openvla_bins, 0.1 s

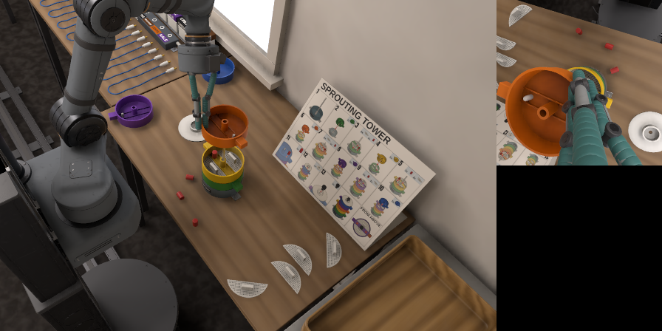R -124 -109 1107, -1 93 36, -99 5 -15, 8. Base. Camera 1092, 8 -60 -80

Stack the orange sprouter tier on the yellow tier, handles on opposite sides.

128 130 130 128 128 128 1 128 128 128
